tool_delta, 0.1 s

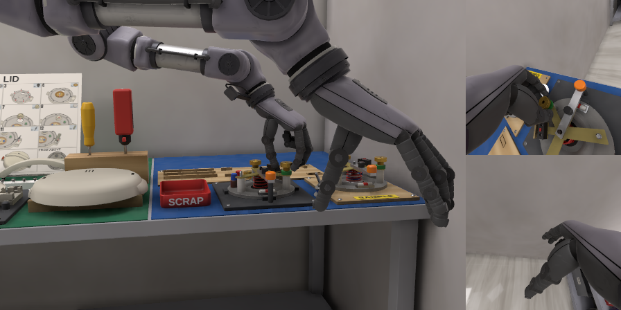R 151 140 492, 0 100 0, 95 0 -30, 96, tips 15 -12 123, 26 105 124, 5 106 125, -16 106 122, -40 102 103. L 107 188 987, -1 100 2, -91 -1 40, 28, tips 15 -25 124, 22 -68 126, 5 -68 125, -11 -40 66, -27 -38 59. Base. Camera 253, 0 17 99, 100 1 0

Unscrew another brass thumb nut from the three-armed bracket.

R500500500 L499499499501501549499t500501500i500500500r500500500l500500500 B500500500
